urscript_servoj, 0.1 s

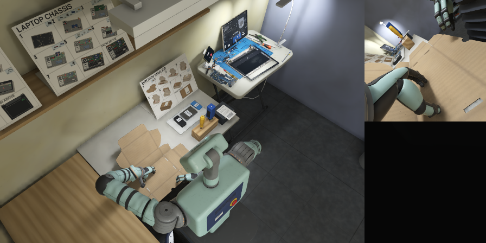R joints 11 51 -74 126 -64 -35 106, 262 -39 36, 45 50 -74, 50 55 67, 40, tips 13 13 104, 18 66 105, 4 66 105. L joints 93 41 -124 97 -24 6 100, 426 71 15, 0 0 -100, -11 99 0, 55, tips 13 -5 104, 18 -74 105, 3 -72 105. Torso joints 250. Base. Camera -245 435 1597, 43 -40 -81, -68 -74 1
servoj([0.1864, 0.8835, -1.2850, 2.1916, -1.1224, -0.6177, 1.8442]) # right
rq_move(127) # right
set_thumb([0.013, 0.013, 0.104]) # right
set_index([0.018, 0.066, 0.105]) # right
set_middle([0.004, 0.066, 0.105]) # right
servoj([1.6244, 0.7214, -2.1729, 1.6949, -0.4177, 0.1088, 1.7514]) # left
rq_move(81) # left
set_thumb([0.013, -0.005, 0.104]) # left
set_index([0.018, -0.074, 0.105]) # left
set_middle([0.003, -0.072, 0.105]) # left
set_torso([0.250])
set_base([0.000, 0.000, 0.0000])

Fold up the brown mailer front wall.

servoj([0.1771, 0.8797, -1.2753, 2.1299, -1.2450, -0.5724, 1.9499]) # right
servoj([1.6258, 0.7041, -2.1875, 1.6795, -0.4151, 0.1118, 1.7571]) # left
rq_move(80) # left
set_index([0.018, -0.068, 0.106]) # left
set_middle([0.003, -0.078, 0.107]) # left
set_base([0.000, 0.000, -0.0003])
